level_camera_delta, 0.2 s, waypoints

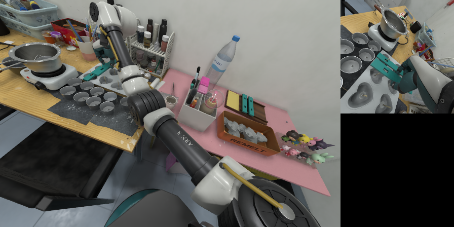R -231 349 519, 2 100 8, -97 0 25, 12, tips 17 27 124, 15 64 126, 7 44 65, -10 42 58, -22 41 52. Base. Head -38 36. Camera 429, 17 78 61, 98 -22 0

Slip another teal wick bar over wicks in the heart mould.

R498511500500500500488t500508498i501493498m500500500r500499500l501500500 B500500500
